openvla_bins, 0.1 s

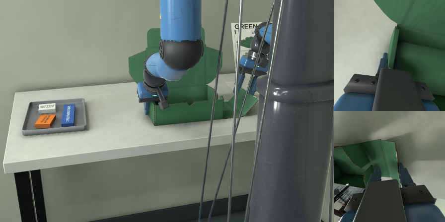R 277 -67 1474, -30 91 28, 92 20 32, 50. L -60 -5 1420, -13 61 78, 97 -9 23, 13. Base. Camera 537, 0 -93 -36

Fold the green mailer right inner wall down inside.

121 130 127 125 123 141 135 128 128 128 128 128 128 0 128 128 128
